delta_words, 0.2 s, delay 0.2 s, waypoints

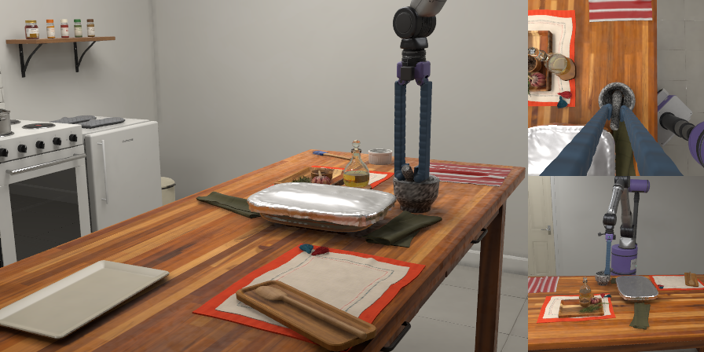R 405 416 1824, 2 100 2, 81 0 -58, 25. Camera 532, 0 22 97, 100 2 0

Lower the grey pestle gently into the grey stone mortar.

R down 2 tipaway 0 open 11
